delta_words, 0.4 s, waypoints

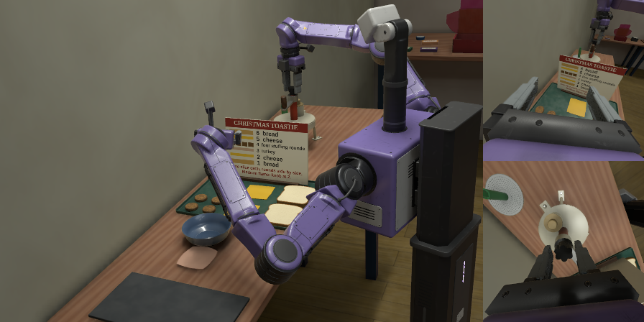R 128 613 1976, 0 100 0, 65 0 -76, 43. L -115 579 1491, 7 27 96, 99 13 -10, 94. Base. Camera 844, -4 41 91, 100 9 0

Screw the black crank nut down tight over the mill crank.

R right 1 ccw 59 L right 0 B500500500
